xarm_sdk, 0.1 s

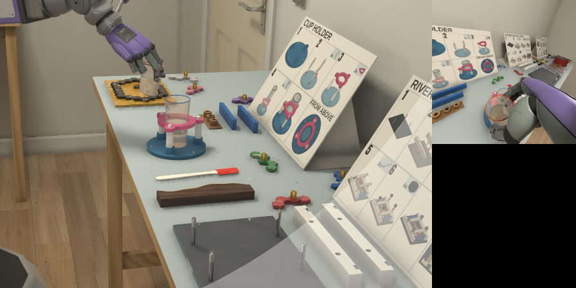R 650 -235 173, 31 33 -89, 73 -68 0, 44, tips 15 15 122, 23 76 123, 6 73 123, -8 29 64, -17 31 56. Base. Camera 817 -1889 659, 0 93 -37, 100 2 4
arm.set_servo_cartesian([649.7, -234.5, 172.9, 180.0, -26.8, 46.9])
arm.set_gripper_position(406)
arm.move_thumb(15.5, 14.8, 122.1)
arm.move_index(23.3, 75.7, 123.2)
arm.move_middle(5.8, 72.7, 122.7)
arm.move_ring(-7.8, 29.1, 63.8)
arm.move_little(-17.3, 30.6, 56.5)
base.move(0.0, 0.0, 0.0)

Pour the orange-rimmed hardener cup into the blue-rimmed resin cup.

arm.set_servo_cartesian([647.7, -291.8, 171.0, 180.2, -25.8, 46.5])
arm.set_gripper_position(267)
arm.move_thumb(15.8, 30.3, 119.0)
arm.move_index(23.0, 70.8, 122.1)
arm.move_middle(5.6, 62.0, 119.7)
arm.move_ring(-8.1, 28.9, 63.1)
arm.move_little(-16.6, 30.8, 57.6)
